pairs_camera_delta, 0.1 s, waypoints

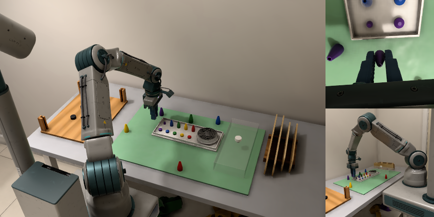R -39 32 1589, 4 81 59, -37 56 -74, 16. Base. Camera 1026, -4 -81 -59

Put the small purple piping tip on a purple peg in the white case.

position x=+38 y=+6 z=+1 rotation rx=+0.4 ry=-0.1 rz=+0.2 grip=-16 | base forward=+0 left=+0 turn_left=+0.0
